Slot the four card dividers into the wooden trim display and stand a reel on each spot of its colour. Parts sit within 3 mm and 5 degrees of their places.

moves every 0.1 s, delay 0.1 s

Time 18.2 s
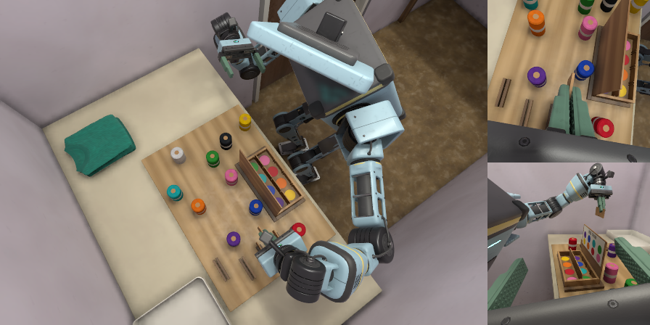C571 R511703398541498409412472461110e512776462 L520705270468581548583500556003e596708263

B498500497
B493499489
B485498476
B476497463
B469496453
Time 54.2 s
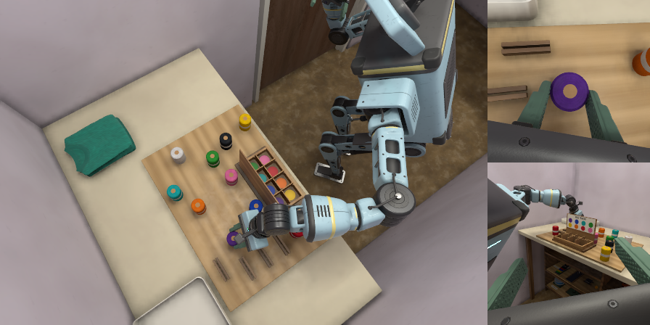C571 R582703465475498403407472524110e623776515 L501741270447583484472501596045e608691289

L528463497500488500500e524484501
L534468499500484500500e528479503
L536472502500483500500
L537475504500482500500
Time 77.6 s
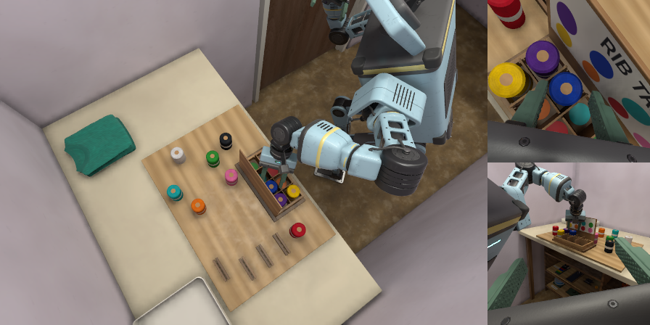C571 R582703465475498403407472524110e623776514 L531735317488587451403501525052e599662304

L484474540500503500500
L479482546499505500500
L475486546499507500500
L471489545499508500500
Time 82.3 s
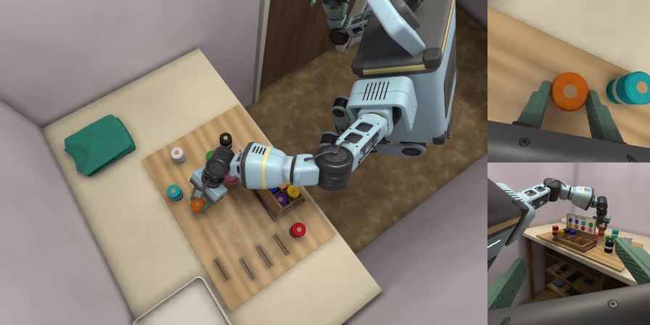C571 R582703466475498403407472524110e623776515 L471742297462583460428501569044e568682310

L525458509500495500500
L531458510500493500500
L534460511500492500500
L537462512500491500500e520490492
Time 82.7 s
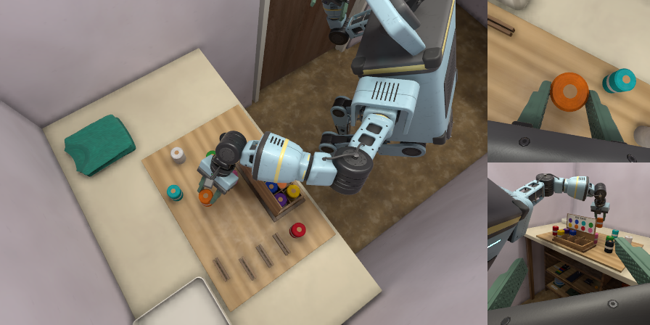C571 R582703466475498403407472524110e623776514 L482723302464583457423500564044e578675306

L539464512500491499500
L540467513500491499500
L542469514500491499500
L545473515500491499500
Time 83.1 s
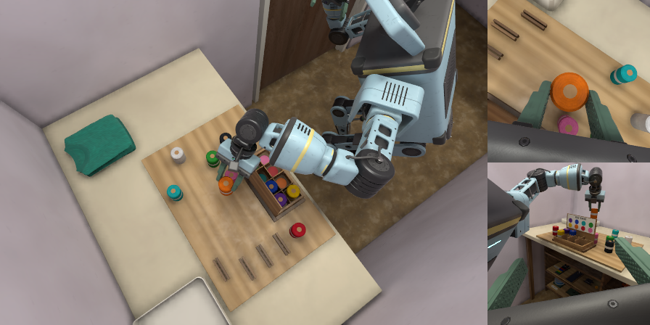C571 R582703466475498403407472524110e623776515 L499708308470583453416500554044e587671303

L547478515500491500500e527479500
L549486515500491500500e533470505
L551496516500491499500e536471507
L549510515500490499500e533480505
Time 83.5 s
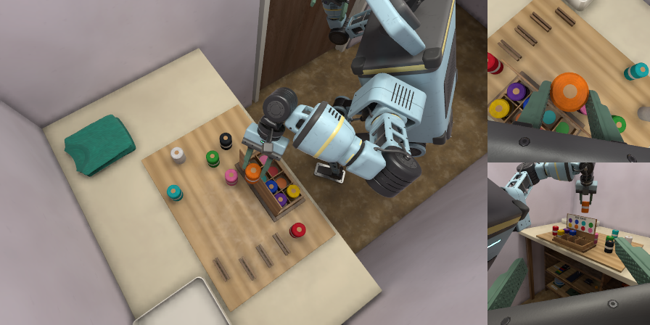C571 R582703466475498403407471524110e623776514 L520700315476583449409500542044e601661304

L545524512500490499500e525493500
L538535510501491499500e516502495
L530542507501492499500e507506493
L521541505500494499500e500508493
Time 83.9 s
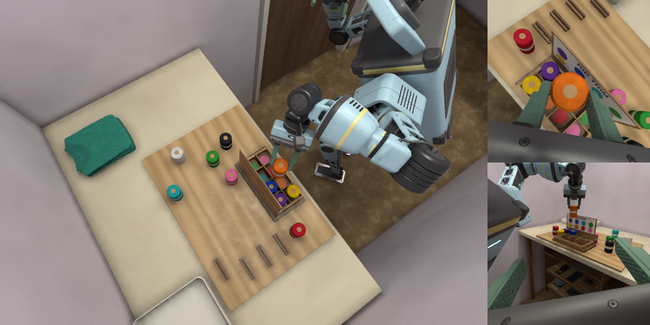C571 R582703466475498403407472524110e623776514 L538711320484583447404500530044e609660303

L513536503500496500500e497508495
L507528502
L504518501
L502510501
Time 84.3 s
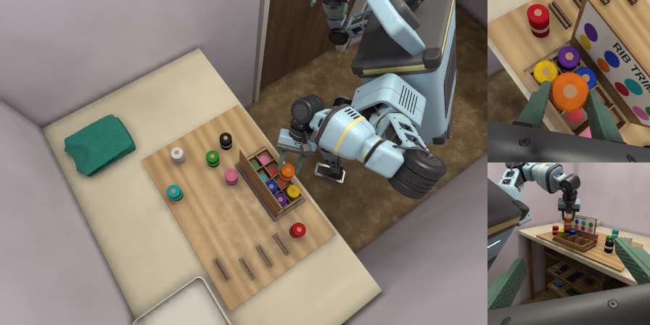C571 R582703466475498403407472524110e623776515 L543725322486583446403500525044e608663301

hold
hold
hold
L499505499
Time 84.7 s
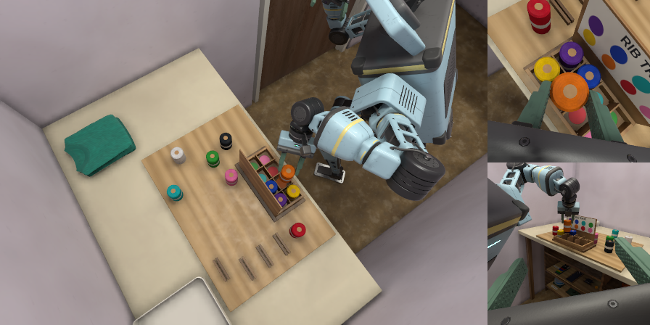C571 R582703466475498403407472524110e623776515 L544727322486583446403500525044e607664301

L498512498
L498520499500500499500
L498526500
L499527500
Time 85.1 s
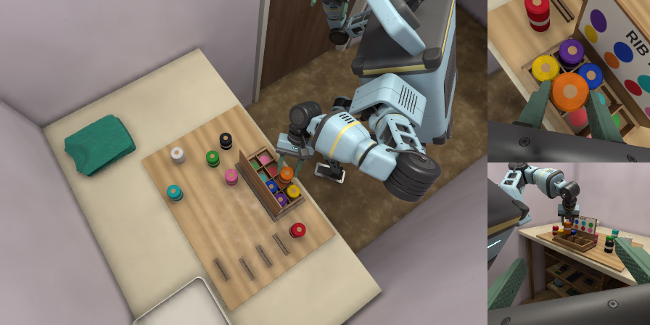C571 R582703466475498403407472524110e623776515 L543734321487583446403501525044e604666300

L500524500
L500519500
L500515500
L500511500
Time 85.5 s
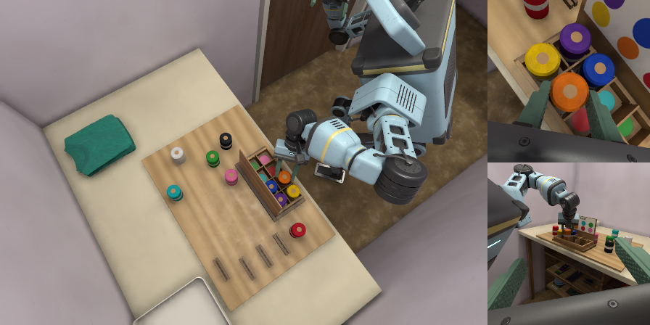C571 R582703466475498403407472524110e623776515 L543743321487583446403501525044e600669299

L500507500
L500503500
hold
hold
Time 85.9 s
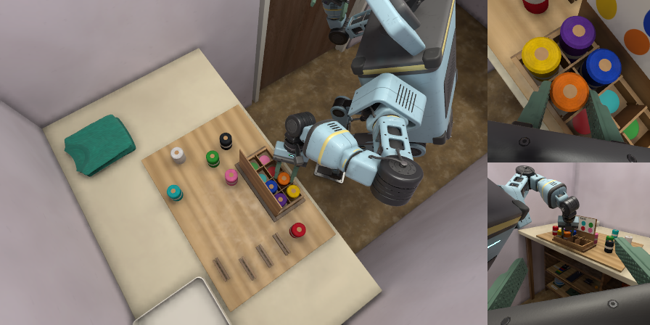C571 R582703466475498403407472524110e623776515 L543746321487583446403501525044e599670299

L500502500501500500520
hold
hold
hold
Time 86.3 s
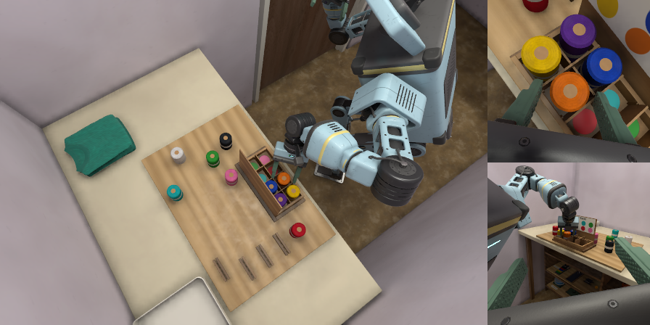C571 R582703466475498403407472524110e623776515 L543746321487584447403501525064e599670299

L500496500
L500490500
L499480500
L497468501
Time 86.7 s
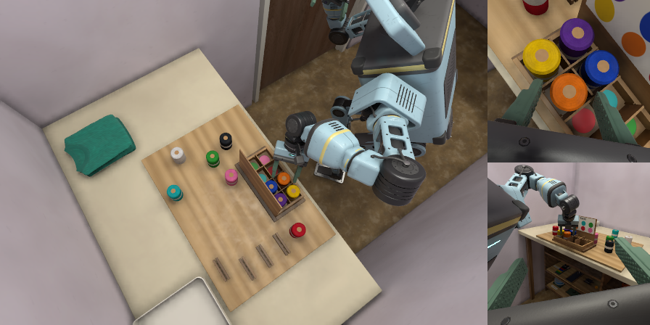C571 R582703465475498403407472524110e623776515 L543742321487584447403501525064e601668299

L491459502
L484456503500501500500
L476457503499504500500
L469459503499506500500
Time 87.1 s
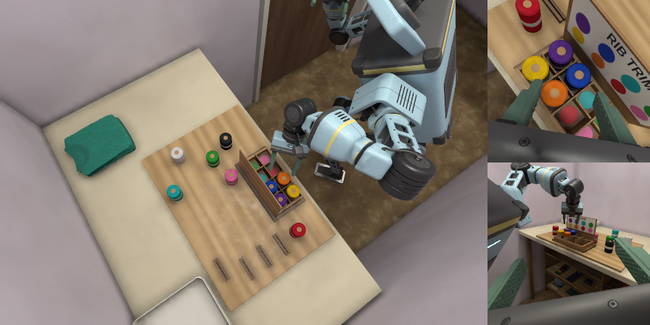C571 R582703466475498403407472524110e623776515 L536723322485583447404501527064e602664302

L462466501500507500500
L456474499500508500500
L451484496500509500500
L449494495500509500500
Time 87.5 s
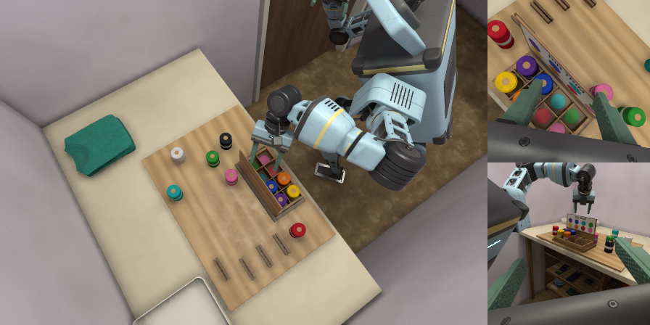C571 R582703466475498403407472524110e623776515 L517711321480584449408501539064e593661307

L448502494500508501500
L447507492499508501500
L448511491499509501500
L449515492500509501500
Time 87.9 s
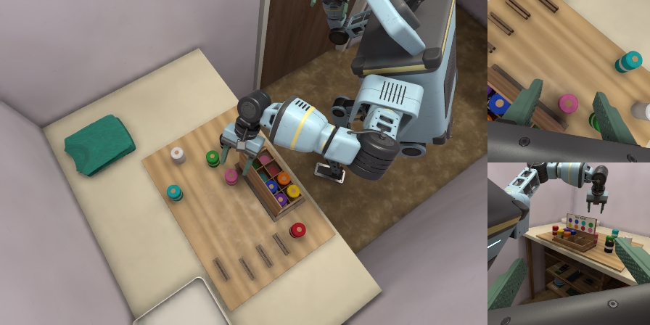C571 R582703466475498403407472524110e623776515 L494713318474583452413501550064e579662314

L450517492500509501500
L451518491500509501500
L452520491500508501500
L452522492500508501500
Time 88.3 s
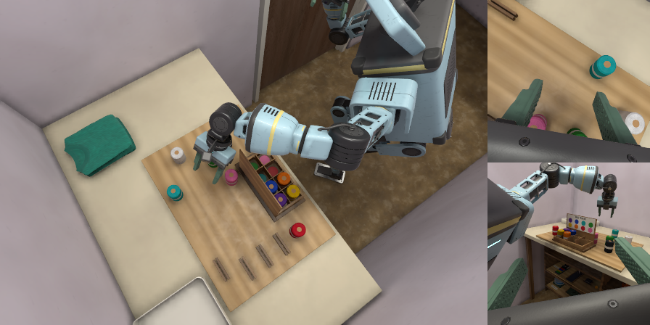C571 R582703465475498403407472524110e623776515 L473721313468584456420501560064e566668322

L454525493500508501500
L457528493499508501500
L465528493499506501500
L475527495500503501500
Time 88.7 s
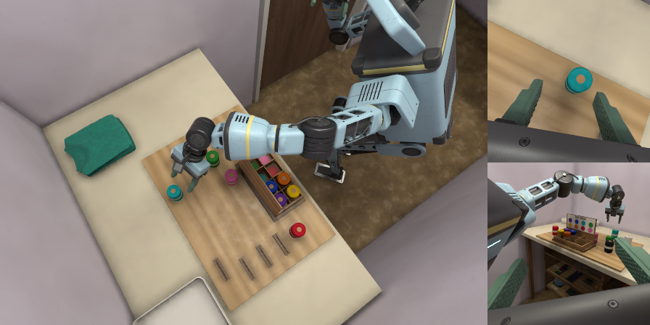C571 R582703466475498403407472524110e623776515 L455733310463583459427501568064e552680331

L485522497500502501500
L493515499
L498508500
L500504500
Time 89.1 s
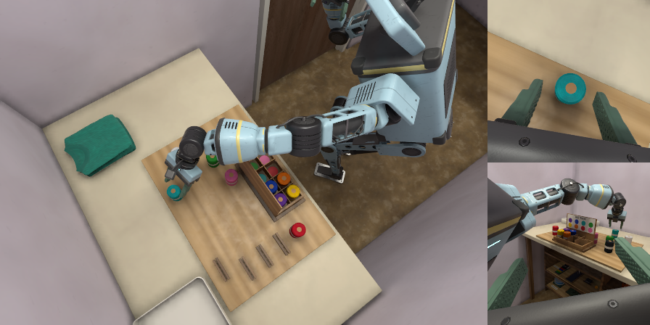C571 R582703466475498403407472524110e623776515 L451740309462583459428501569064e548685334

hold
hold
hold
L496503499
L493507498
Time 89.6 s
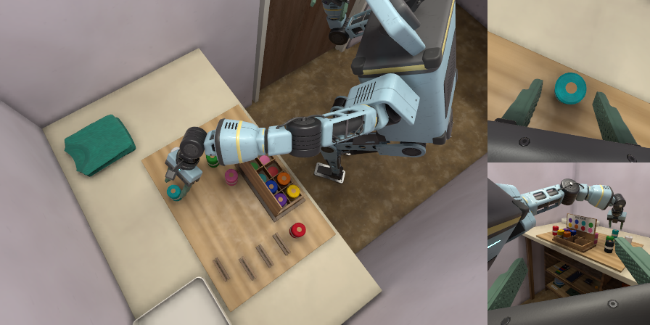C571 R582703466475498403407472524110e623776515 L450740309462583459428501569064e548686335

L494514498
L497518499
L499515500
L500510500
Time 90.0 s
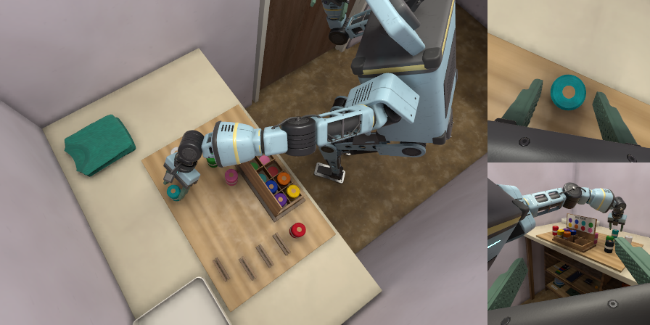C571 R582703466475498403407472524110e623776515 L448746308462583459428501569064e546690336

L501505499
hold
L500500500
hold
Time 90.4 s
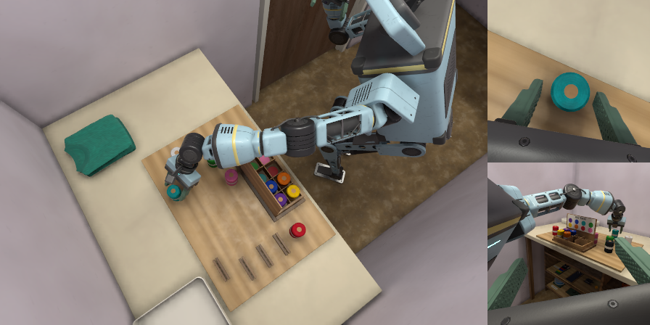C571 R582703466475498403407472524110e623776515 L449748308462583459428501569064e546691336

L500500501500500500460
L500500500500500500460
L500500500500500500460
L500500500500500500460
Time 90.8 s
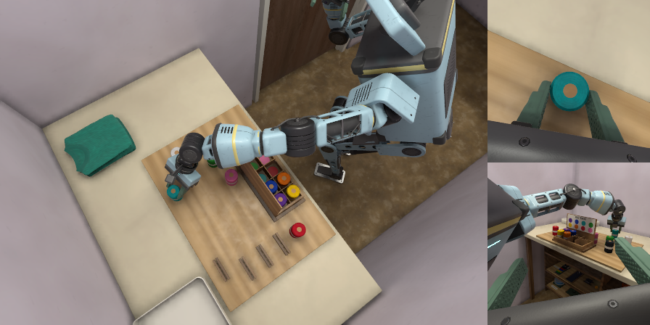C571 R582703466475498403407472524110e623776515 L449748308462583459428501569045e546691336

L500499500500500500490
L500494500500500500490
L500487501500500500490
L504476505
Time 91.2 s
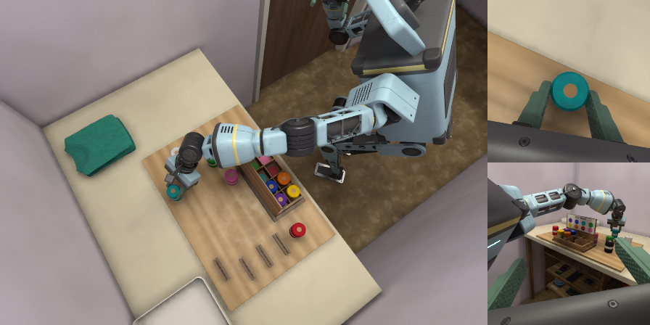C571 R582703465475498403407472524110e623776515 L449745308462583459428501569045e546689336

L510468509500499500500
L519466517500497500500e517471488
L527469524500495500500e520468487
L532473528500494500500
